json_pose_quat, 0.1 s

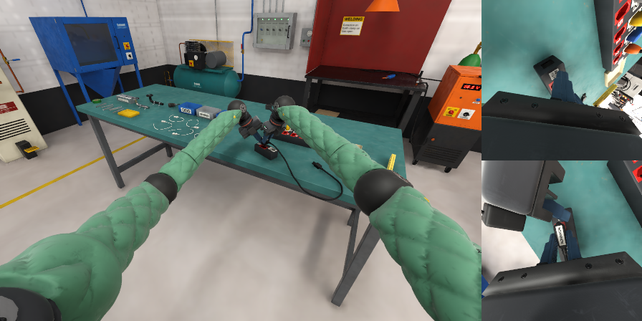R 1030 275 84, 20 37 -91, 88 -48 0, 18. L 1060 310 57, 30 -50 -82, 43 -70 58, 0. Camera 151 41 571, 77 32 -56, 38 -92 0
{"right": {"position": [1.030, 0.275, 0.084], "rotation": [0.110, -0.840, -0.498, -0.186], "gripper": 0.018}, "left": {"position": [1.060, 0.310, 0.057], "rotation": [0.293, 0.917, 0.258, 0.080], "gripper": 0.000}}

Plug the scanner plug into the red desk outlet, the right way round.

{"right": {"position": [1.030, 0.275, 0.075], "rotation": [0.110, -0.840, -0.497, -0.187], "gripper": 0.000}, "left": {"position": [1.060, 0.309, 0.052], "rotation": [0.292, 0.917, 0.259, 0.081]}}
